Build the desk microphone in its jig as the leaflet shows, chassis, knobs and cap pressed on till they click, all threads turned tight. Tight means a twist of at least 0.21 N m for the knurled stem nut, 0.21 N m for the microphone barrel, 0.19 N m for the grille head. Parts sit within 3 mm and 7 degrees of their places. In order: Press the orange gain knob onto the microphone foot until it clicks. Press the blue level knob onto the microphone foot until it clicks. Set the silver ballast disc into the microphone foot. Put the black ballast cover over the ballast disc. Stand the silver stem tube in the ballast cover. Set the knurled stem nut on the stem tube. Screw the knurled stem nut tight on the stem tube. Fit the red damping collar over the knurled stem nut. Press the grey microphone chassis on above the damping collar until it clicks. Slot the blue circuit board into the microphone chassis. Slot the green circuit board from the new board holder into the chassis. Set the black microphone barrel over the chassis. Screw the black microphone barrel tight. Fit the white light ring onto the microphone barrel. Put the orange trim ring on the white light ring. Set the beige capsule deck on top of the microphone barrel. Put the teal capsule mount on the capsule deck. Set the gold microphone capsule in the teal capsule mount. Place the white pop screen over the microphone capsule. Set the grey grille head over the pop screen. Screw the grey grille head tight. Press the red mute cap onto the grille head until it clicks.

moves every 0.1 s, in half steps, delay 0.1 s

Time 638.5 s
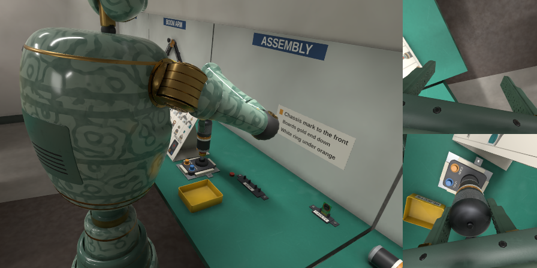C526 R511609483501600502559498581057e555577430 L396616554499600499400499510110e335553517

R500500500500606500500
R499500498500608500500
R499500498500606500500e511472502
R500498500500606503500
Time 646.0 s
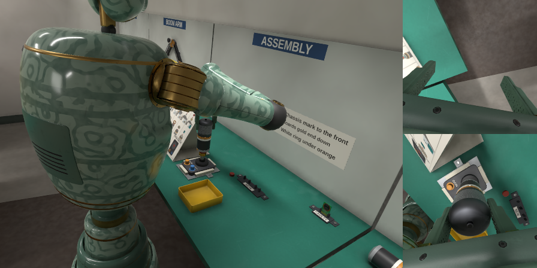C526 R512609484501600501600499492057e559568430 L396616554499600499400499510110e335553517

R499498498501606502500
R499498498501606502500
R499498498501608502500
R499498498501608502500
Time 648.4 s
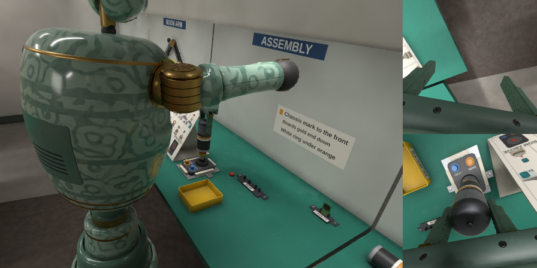C526 R511609484500600501464499593057e562539433 L396616554499600499400499510110e335553517

R502498499502492499511
R502498499502480499500
R500498500499448498500
R500500500499416498500
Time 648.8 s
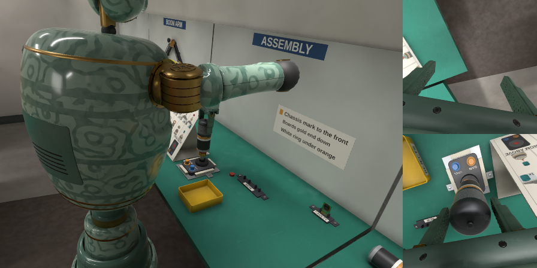C526 R512609484500600501439500579068e562540433 L396616554499600499400499510110e335553517

R500500500500404500500
R500498497500402500500
R499500498500400500500
R500500500502400499500
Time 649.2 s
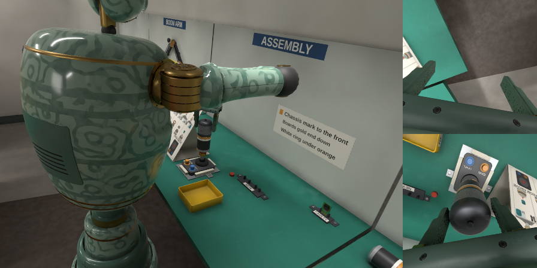C526 R512609484500600501403500525068e562544432 L396616554499600499400499510110e335553517

R500500500500402497500e500528497
R499500498499402498500
R499500498500402500500
R500500500500402500500
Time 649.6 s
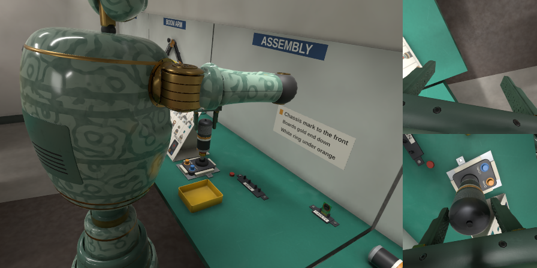C526 R512609484500600501412501452068e562550431 L396616554499600499400499510110e335553517

R500498500500402500500
R499500498499400498500
R500500497500400497500
R500498500500402500500
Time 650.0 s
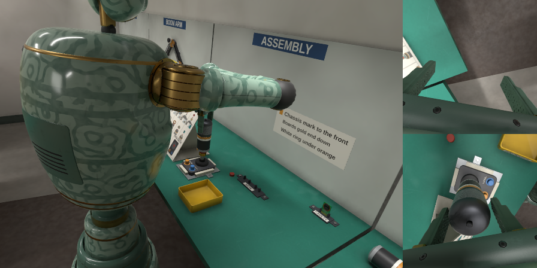C526 R512609484501600501469501405068e562554431 L396616554499600499400499510110e335553517

R500500500500402500500e498528497
R500500500500402500500
R499500498500402500500
R499500498502402499500
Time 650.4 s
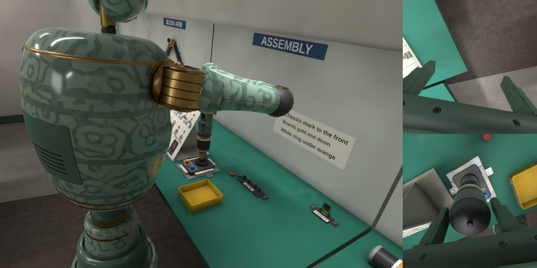C526 R512609484500600501542501409068e561560431 L396616554499600499400499510110e335553517

R499500498502400499500
R500498500499404498500e493526500
R500498500499420498500
R500500500500442500477
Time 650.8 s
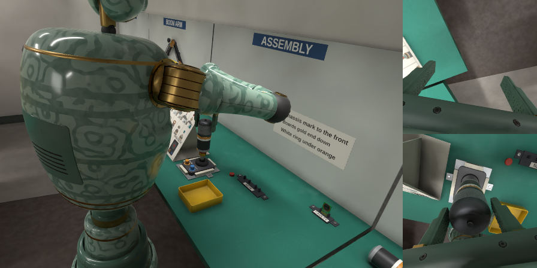C526 R512609484501600501591500458068e560565431 L396616554499600499400499510110e335553517

R502500499500476500500
R500500497500510500500
R499500498500552500500
R500500500500586500500
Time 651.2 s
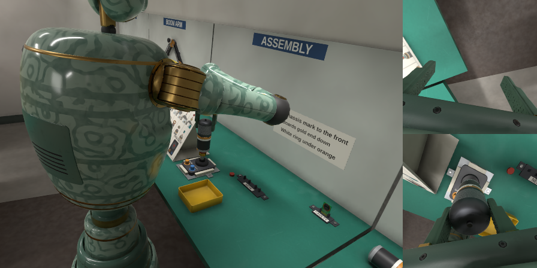C526 R512609484500600501588500453057e560564430 L396616554499600499400499510110e335553517

R500500500500600500500
R500500500500602500500e504480502
R499500498500602500500
R499500498501602502500
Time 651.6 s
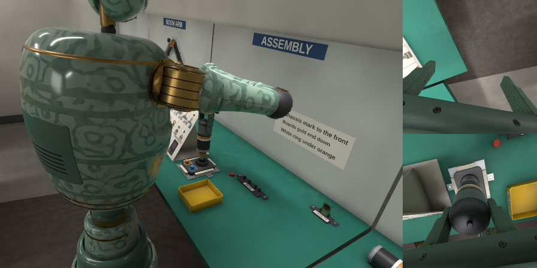C526 R512609484501600501521501402057e561559431 L396616554499600499400499510110e335553517

R500500500501602502500
R500500500500602500500
R500500500501602502500
R500500500501602502500e501482502
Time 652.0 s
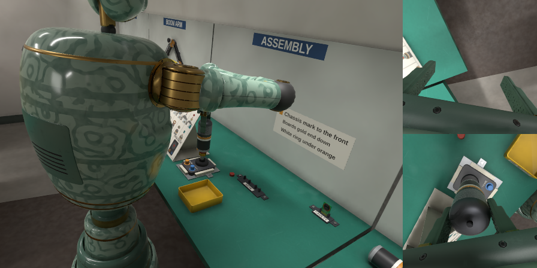C526 R512609483500600501454501411057e562553431 L396616554499600499400499510110e335553517

R500500500501600502500
R500500500503602500500
R500500500503602500500
R500500500500602500500
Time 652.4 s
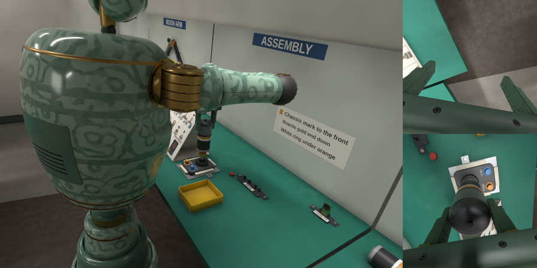C526 R512609483500600501405501468057e562548432 L396616554499600499400499510110e335553517

R500500500500602500500e500484503
R500500500503598500500
R500500500503582500500
R500500500500562500500
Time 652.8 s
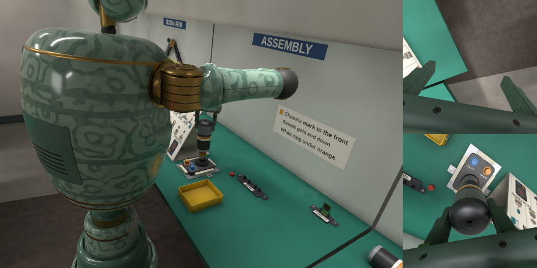C526 R512609484500600501410500543057e562544432 L396616554499600499400499510110e335553517

R500500500500542500500
R500500500502530499500
R500500500502524499500
R500500500500522500500
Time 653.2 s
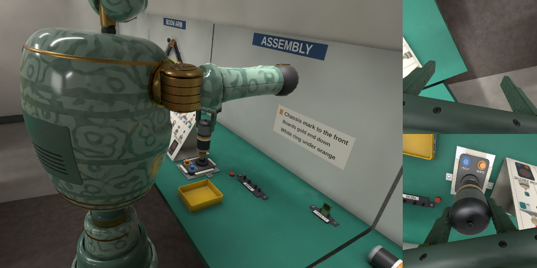C526 R512610484500600501421500561057e562542433 L396616554499600499400499510110e335553517

R500500500500522500500
R500500500502522499500
R500500500502522499500
R500500500500522500500
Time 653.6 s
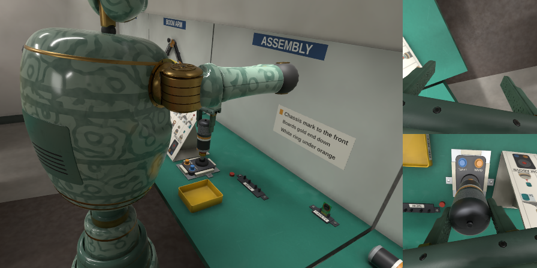C526 R512610484501600501434500575057e562541433 L396616554499600499400499510110e335553517

R500498500500522500500
R500498500503524500500
R500498500502524499500
R500498500500524500500
